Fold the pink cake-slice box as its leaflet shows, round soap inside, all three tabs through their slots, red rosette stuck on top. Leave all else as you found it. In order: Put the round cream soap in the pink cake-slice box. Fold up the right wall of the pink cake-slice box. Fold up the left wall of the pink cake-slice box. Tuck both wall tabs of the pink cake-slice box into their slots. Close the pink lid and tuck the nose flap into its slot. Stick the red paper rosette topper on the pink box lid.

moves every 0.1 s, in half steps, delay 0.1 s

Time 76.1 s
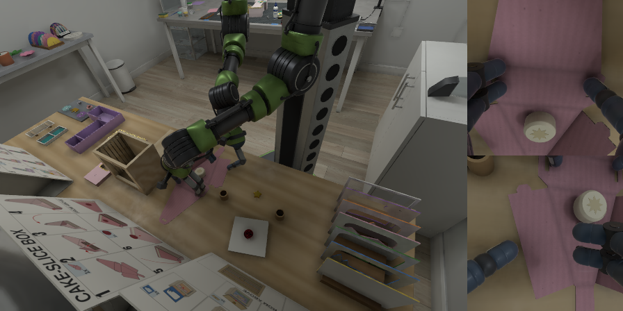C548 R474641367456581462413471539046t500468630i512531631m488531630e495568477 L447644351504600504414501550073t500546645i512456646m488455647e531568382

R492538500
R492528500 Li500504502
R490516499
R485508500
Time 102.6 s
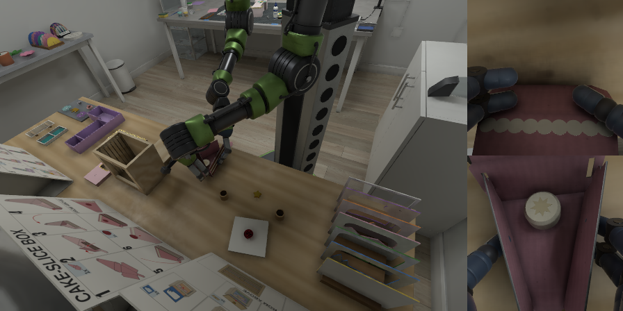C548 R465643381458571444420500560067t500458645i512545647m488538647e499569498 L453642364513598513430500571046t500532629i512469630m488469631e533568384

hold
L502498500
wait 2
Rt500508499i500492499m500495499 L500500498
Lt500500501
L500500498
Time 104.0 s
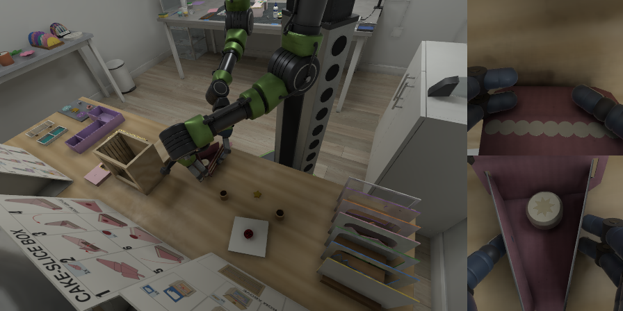C548 R465643381457571444420500560062t500461645i512541646m488538646e499569498 L453642364513598513430500571046t500532630i512469630m488469630e532568384

Rt500506500i500497500 L507496512t500501500
Rt500505500m500496500 L510494519495504503500
Rt500504500i500497500 L513496522495506503500
Ri500497500m500496500 L513494524495506505500m500500501
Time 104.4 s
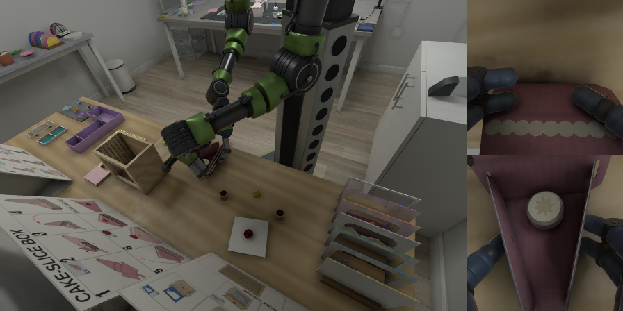C548 R465643381457571444420500560063t500460645i512542646m488539647e499569498 L454641365512599511431500572046t500532629i512469630m488469630e534568385

Rt500504500 L513494522495506505500m500501501
Rt500504500
Rm500496499 Lt500501500
hold
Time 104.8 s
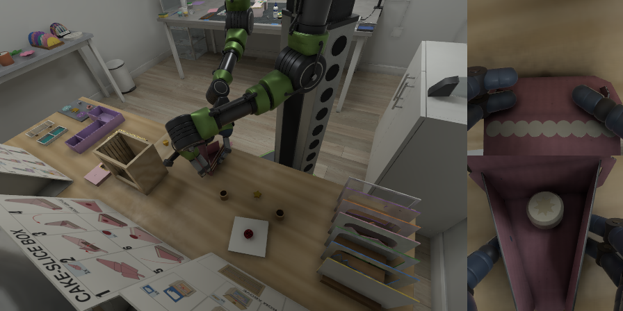C548 R465643382458571444420500561065t500459645i512544646m488539647e500569499 L455640367510599508433501574046t500532629i512469630m488468631e537569387

Rt500504500 L506500508
Rm500496500 Lm500502499
Lm500503499
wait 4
Lm500503499
hold
Lm500504499
hold
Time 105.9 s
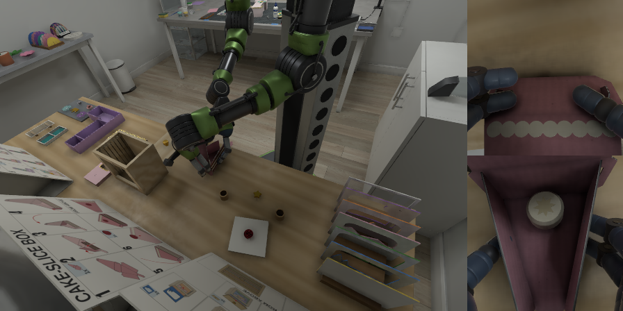C548 R465643382457571444420500561065t500459645i512544646m488539646e500569499 L455640367510599508433501574047t500532629i512469630m488468631e537569387

Ri500496500
Rt500498502i500501502m500502502 Lt500501501
Rt500489503i500507502m500514503
Rt500476502i500521502m500522502
Rt500470499i500522500m500530499
Ri500517499m500523497 Lt500499499m500499500
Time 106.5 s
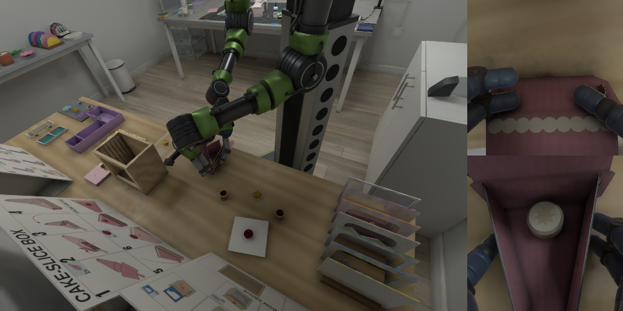C548 R465643381457571444420500561087t500448648i512553649m488551649e499569498 L455640368510599508433501574046t500533630i512469630m488471630e538569387

Rt500488497i500511498 Lm500498500
Ri500507498
hold
R503498503t500503500i500497500m500496500
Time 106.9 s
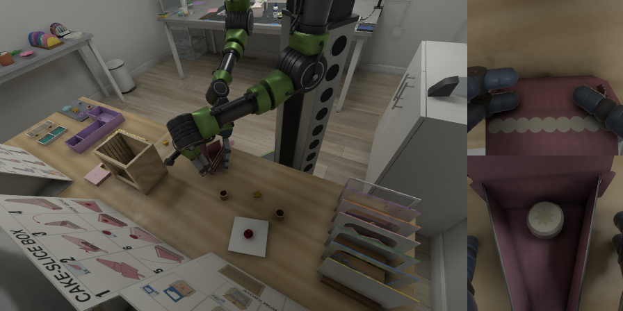C548 R465643381457571444420500560126t500425646i512573647m488573647e499569498 L455640368510599508433501574046t500532629i512469630m488470630e538569387

R511494513507500496500t500512500i500488500m500488500 L498500501500502500500
R518490525515502491500t500512500i500488500m500488500 L493500502
R523486533519504488500t500511499i500490499m500489499
R524486537524504487500t500511499i500490499m500489499
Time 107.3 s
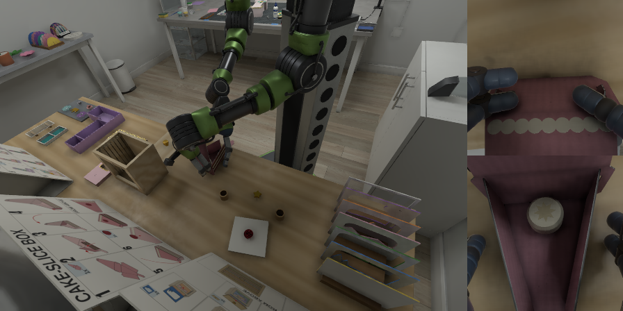C548 R466642383459573446420500561111t500435646i512563647m488563647e500569499 L455641368510599508434501575046t500532629i512469630m488470630e537569387

R525488539524504487500t500511500i500489500m500489500
R525488539524504485500t500512500i500488500m500487500
R523488539524506485500t500513497i500487497m500487496
R523490539524504485500t500512493i500488493m500488492
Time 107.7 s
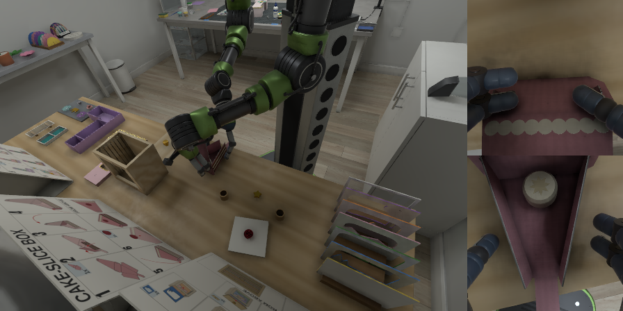C548 R470640389463582457422498562085t500448645i512550647m488550647e500568503 L454641368510599508434501575046t500532629i512469630m488470630e537569387

R521492538524504485500t500513486i500487486m500487485
R521496538524502485500t500507494i500497498m500499499
R519498540524502485500t500505499i500498500m500498500
R517500539524502487500t500504495i500496494m500497495
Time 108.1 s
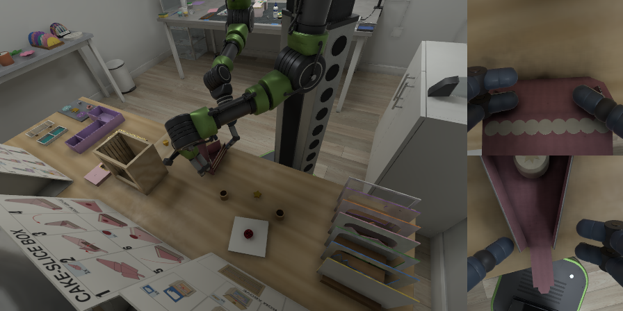C548 R474639395470590469423496563054t500464635i512535637m488534636e501568504 L454641368510599508434501575046t500532629i512469630m488470630e537569387

R515502539524502487500t500503493i500496493m500496493
R513504538524502487500t500502494i500498493m500498493
R512506536524502485500t500499500i500501500m500501500
R511506538524502485500t500504498i500497498m500496498
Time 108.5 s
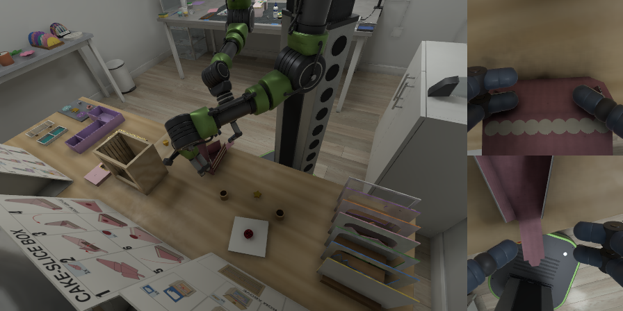C548 R476640403478596483423493564048t500468630i512532632m488532631e501568503 L454641368510599508434501575046t500532629i512469630m488470630e537569387

R511508538524500485500t500500499i500499499m500499499
R513508538524500485500t500500499
R513508538524500485500
R512506536522500487500
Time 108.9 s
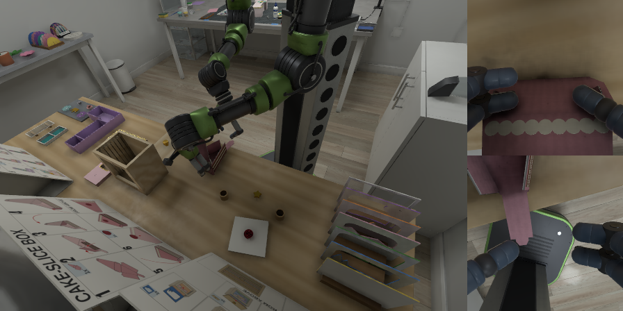C548 R478641409486599496423491563046t500468629i512531631m488531630e501569502 L454641368510599508434501575046t500532629i512469630m488470630e537569387

R508504525517500492500
R505502514
hold
hold
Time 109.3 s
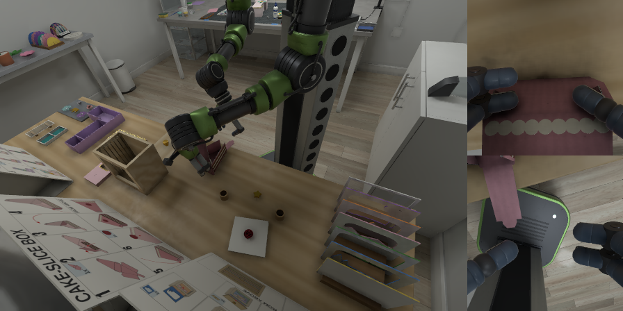C548 R480642413490599505422490562046t500468629i512531631m488531630e500569500 L454641368510599508434501575046t500532629i512469630m488470630e537569387

R501500502
hold
R503508503
R507522504498502500500 L505498503
R507532504 L507498506
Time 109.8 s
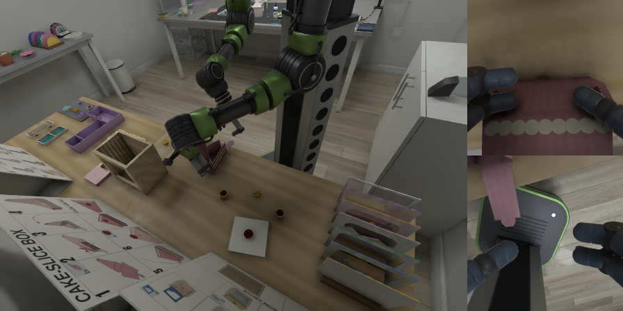C548 R480643413490599505422489562046t500468629i512531631m488531630e500569500 L454641368510599508434501575046t500532629i512469630m488470630e537569387

R505532503
R500524500
R497514495500500500500
R494506490 L502500500
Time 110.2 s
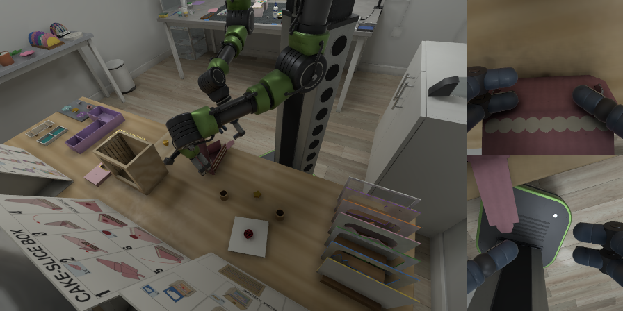C548 R480647413491599505423490563046t500468629i512531631m488531630e500569500 L455640369510599508434501575046t500532629i512469630m488470630e538569387

R491502487
R491496487
R494490492
R495482495498500501500
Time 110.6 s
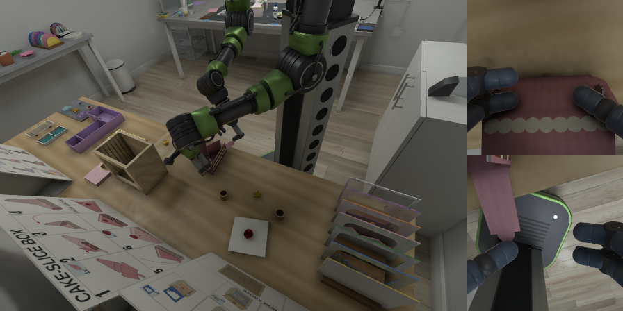C548 R479648412491599505423490562046t500468629i512531631m488531630e500569498 L455640369510599508434501575046t500532629i512469630m488470630e538569387

R497474495495500505500 Lm500499501
R495470495490502508500 Lt500500501
R494466492483502512500
R490464489477502517500 Lt500501501
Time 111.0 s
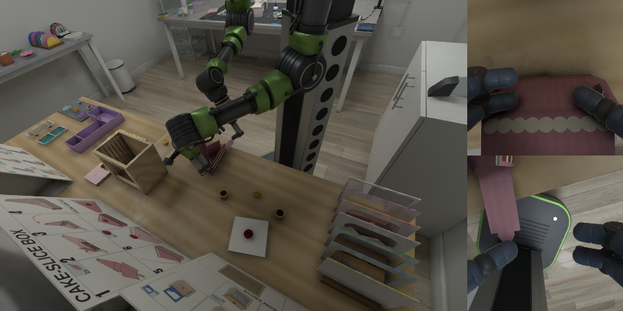C548 R479645411490599503422490562047t500468629i512531631m488531630e500569499 L455640368510599508434501575046t500532629i512469630m488469630e537569387

R487464484474502520500
R492468490471502524500
R505474505471500524500t500500501
R517494521469500523500
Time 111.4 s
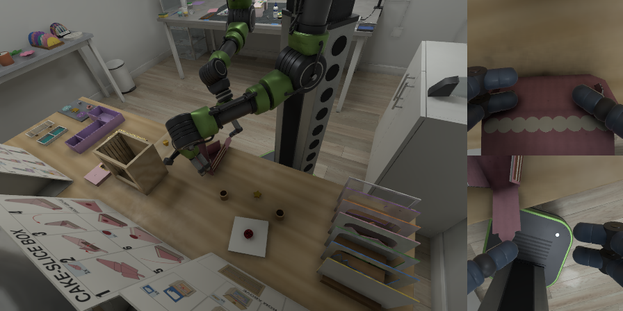C548 R477640409480597490424491564046t500468629i512531631m488531630e502568506 L455640368510599508434501575046t500532630i512469630m488469631e537569387

R527520534469500523500
R527540534471500524500
R520550526474500520500
R511540515480500515500 Lt500500499
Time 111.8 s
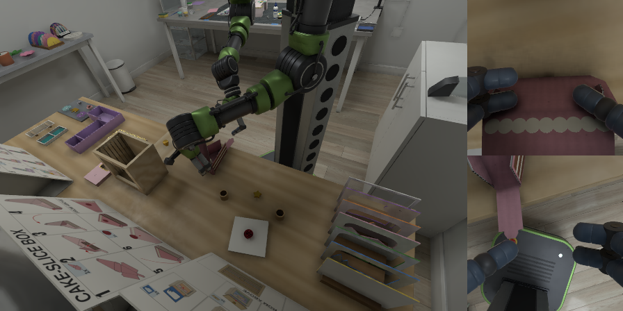C548 R480641412467591475425491566046t500468630i512531631m488531630e503565518 L455641369510599508434501575047t500533630i512469630m488469631e538569387

R504526507t500500499
hold
hold
hold
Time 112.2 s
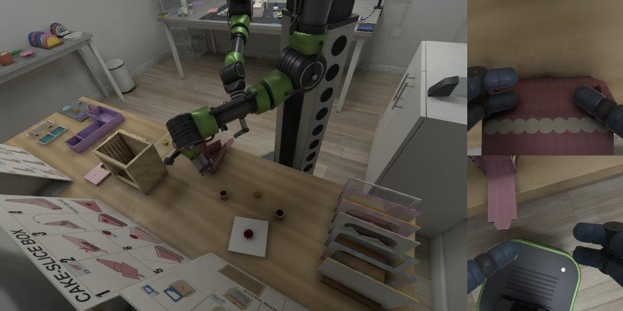C548 R481646414461586468426491566046t500468629i512531631m488531630e502563522 L455641369510599508434501575047t500532629i512469630m488469631e538569387

hold
R494502490499502506500
R489504479497504512500 L504496499
R483502471495504513500 L501484494501500502500
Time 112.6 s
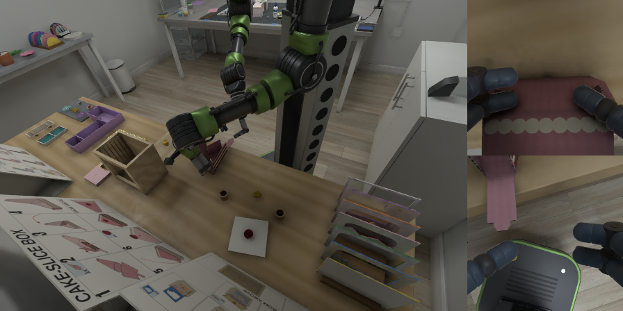C548 R480647413460586467426491567046t500468629i512531631m488531630e501564522 L455641369510599508434501575047t500532629i512469630m488469631e538569387

R482500473493502511500 L500468492505500505500
R486500482 L504446501500500508500
R492498490497500505500 L513434514496500509500
R491490487492500506500 L514446518494500507500
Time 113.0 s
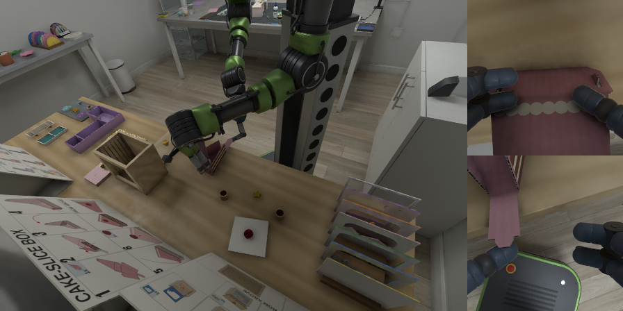C548 R477647409455582465428489568046t500468629i512531631m488531630e500565518 L455634368507599508434498575047t500532629i512469630m488469631e541569388

R488482481487500511500 L513468516495500505500
R483476471483500512500 L513486516492500506500
R482476466482500514500 L519496523487500509500
R480478464484500513500 L525504531482500514500
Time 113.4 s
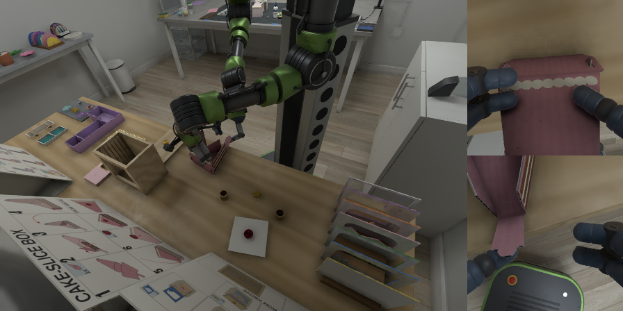C548 R475644405451577460428489569046t500468629i512531631m488531630e500565518 L457630371504600505434499575047t500532629i512469630m488469631e544569390

R484482467487500511500 L530508538479500517500
R489488477t500500501 L532512537477500517500
R495492488 L529516534479500517500
L522518526482500514500m500501499
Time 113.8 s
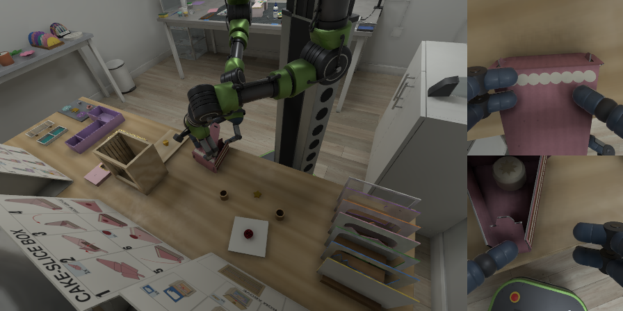C548 R472642401447572455429490569046t500468629i512531631m488531630e500565516 L461631376495600493434502575047t500532629i512469630m488468631e555569394

L516518518487500511500
Rt500499500
hold
Lt500500501
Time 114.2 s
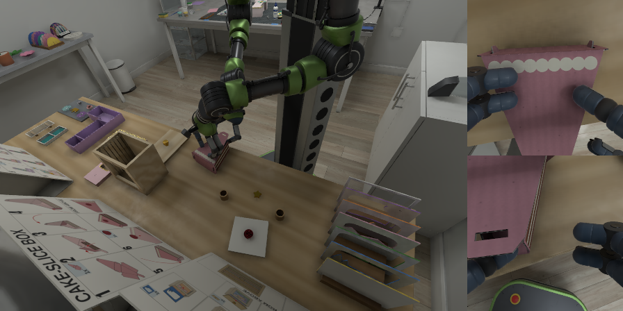C548 R472641400446571455429490569047t500468630i512531631m488531630e500566516 L463634379489599487434503575046t500532629i512469630m488469630e563568396

hold
hold
hold
R503500503
R514500510500506500500 L500502500
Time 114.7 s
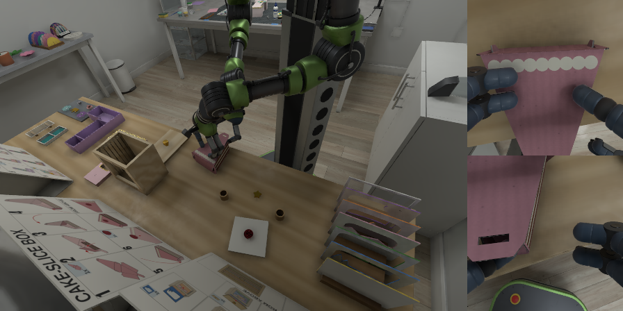C548 R472641400446571455429490569047t500467630i512531631m488531630e500566516 L463634379489598487434503575046t500532630i512469630m488469630e564568396

R524498518500510500500 L500506500
R523498516500510500500 L500508500
L502512500
hold
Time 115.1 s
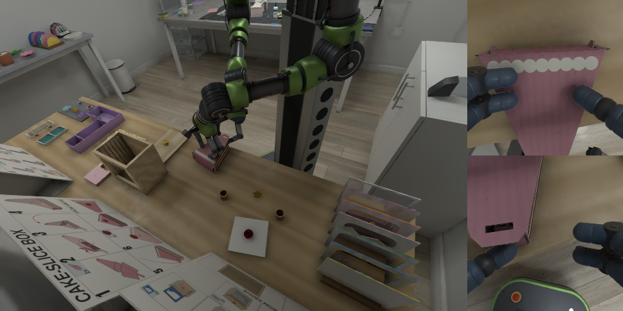C548 R474641402445571457431490572047t500467630i512531631m488531630e498565518 L463634379489598487434503575046t500532630i512469630m488469630e563568396

R500498498
R497498495
R495498495
R495500495
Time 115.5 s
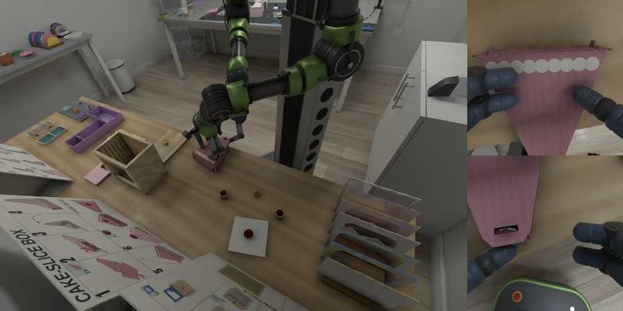C548 R475641402444571458432490573047t500467630i512531631m488531630e498565518 L463635379489598487434503575046t500532630i512469630m488469630e563568396

R495500495t500501500
R497500495 L502502500
R497500495 L502504500m500500501
L502506500
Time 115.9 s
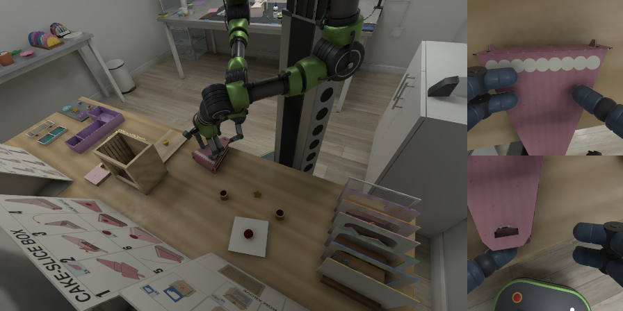C548 R474641402444571458432490573047t500468630i512531631m488531630e498565517 L463635379489598487434503575046t500532630i512469630m488469630e563568396

hold
L502506500t500501500
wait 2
R515496516 L504482501
R528490536 L503458495
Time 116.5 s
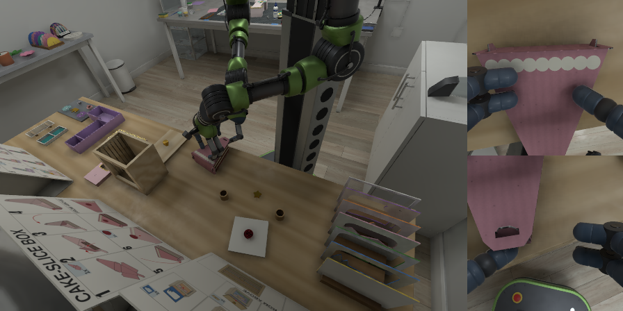C548 R474641401444571458432490573046t500468630i512531631m488531630e498565517 L463635379489598487434503575046t500532629i512469630m488469631e563568396

R530476559 L501440465502494499500
R520460575 L501436432505490497500
R512448582 L506444404507486498500
R508444584 L515454390507484496500
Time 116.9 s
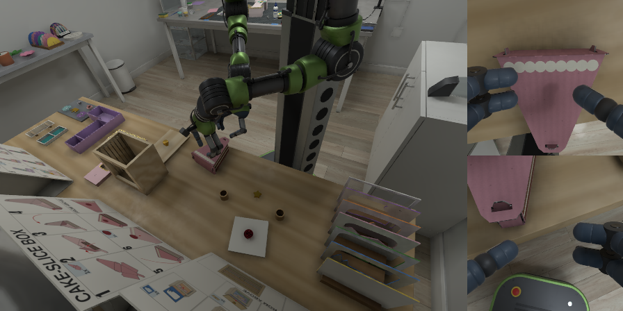C548 R478637410444571458432490573046t500468630i512531631m488531630e496561528 L463627372490599488431502573046t500533629i512469630m488469631e561568397

R506442584 L527466383507482496500
R505446580 L538478382507480496500
R504460557 L548490384505480497500
R502478532 L555504388505480497500
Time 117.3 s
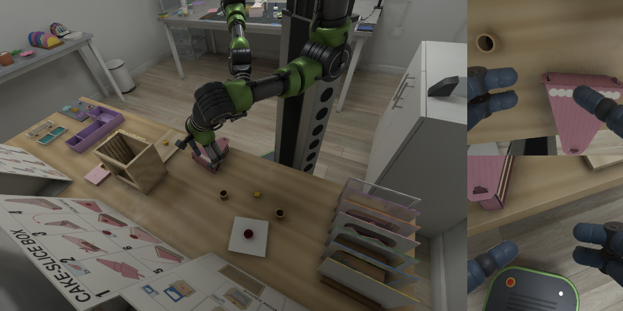C548 R479629422444572458432490573046t500468630i512531631m488531630e494556539 L466622356492599492425500567046t500533629i512469630m488469631e555569397

L562516392503478495500
L566528395503478495500
L569536400503478495500
L570540404505478495500
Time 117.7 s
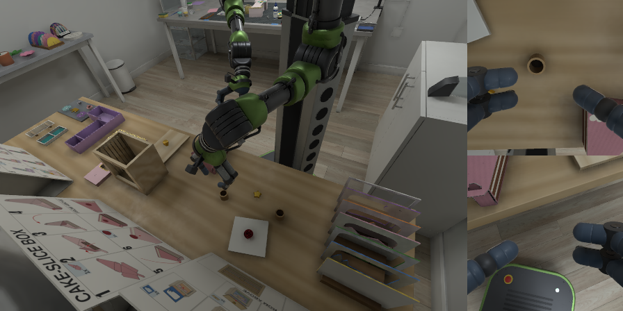C548 R479626426444571458432490573046t500468630i512531631m488531630e493553543 L475624338495600494418500557046t500533629i512469630m488469631e550569395

L572542405505480495500
L573538405505480495500
L575534406505482495500
L572528409505482497500
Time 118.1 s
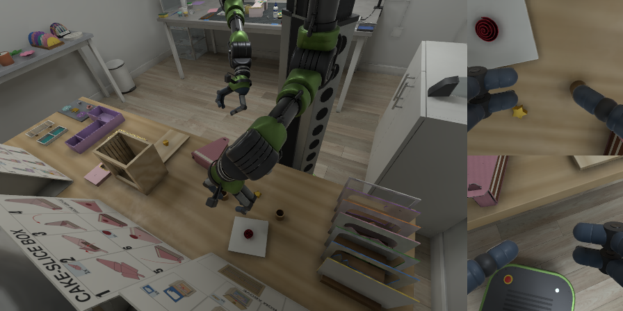C548 R479626426444571458432490573046t500468630i512531631m488531630e493553542 L488631320498600498411499546046t500533629i512469630m488469631e545569388

L552518433
L530508462502494499500
L511502488500498498500
hold
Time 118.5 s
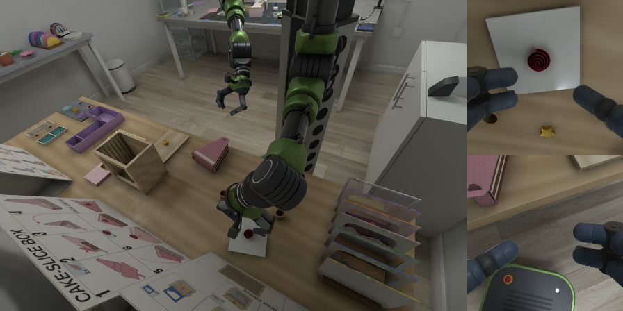C548 R479626426444571458432490573046t500468630i512531631m488531630e493553542 L496634310499600500409499540046t500533629i512469630m488469631e543569383

hold
hold
hold
L500520492
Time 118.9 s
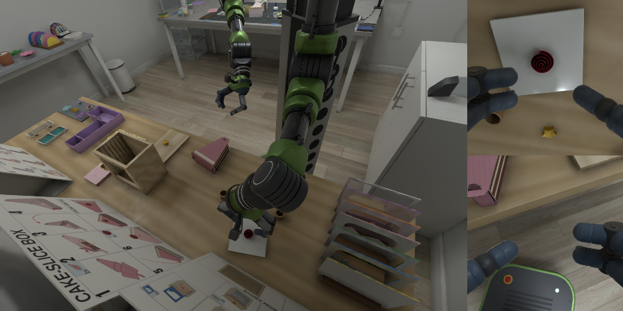C548 R479626426444571458432490573046t500468630i512531631m488531630e493553542 L496634310500600500408500540046t500533629i512469630m488469631e543569383

L499542487
L499556487
L500556492
L501544496
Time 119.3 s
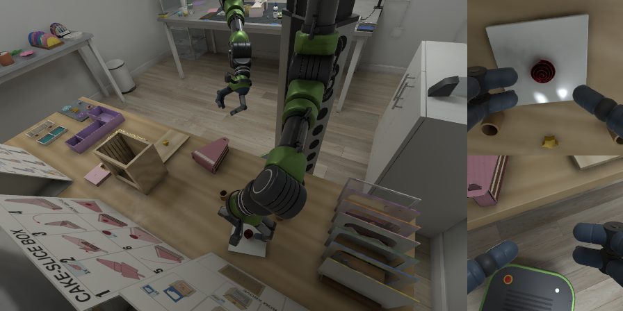C548 R479626426444571458432490573046t500468630i512531631m488531630e493553542 L496640308500600500408500540046t500533629i512469630m488469631e542569380

L500530500
L501516502
hold
hold
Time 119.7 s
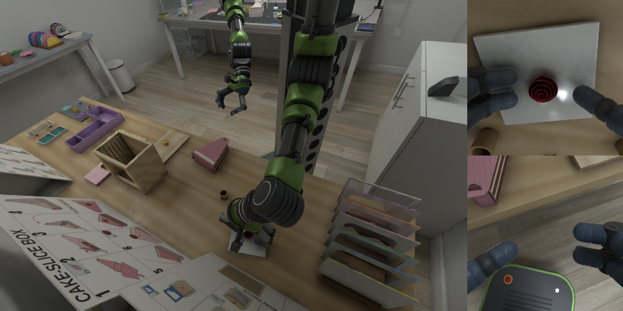C548 R479626426444571458432490573046t500468630i512531631m488531630e493553542 L496645308500600500408500540046t500533629i512469630m488469631e542568379

Lt500496500i500504500m500505500
Lt500488500i500512500m500512500
Lt500488500m500512500
Lt500488500i500512500m500513499
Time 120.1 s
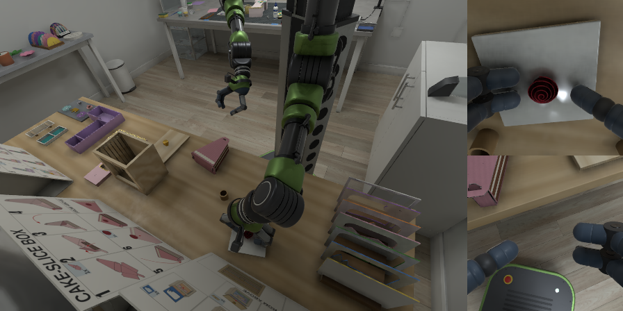C548 R479626426444571458432490573046t500468630i512531631m488531630e493553542 L496646308500600500408500540038t500528629i512473630m488474631e542568379

Lt500491500i500508500
Lt500498499i500501500m500502499
Lt500497498i500502499m500502499
hold
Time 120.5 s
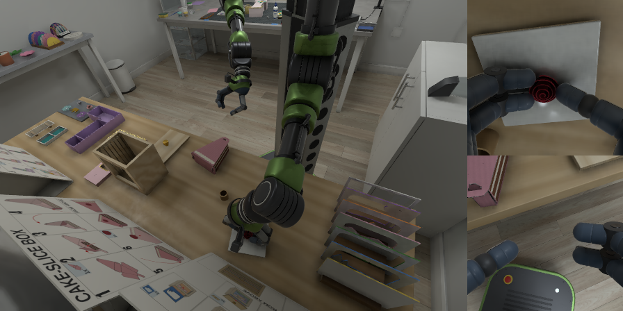C548 R479626426444571458432490573046t500468630i512531631m488531630e493553542 L496646308500600500408500540018t500518630i512483631m488483631e542568379

Lt500496499i500503499m500504499
hold
Lt500497499i500503499
hold
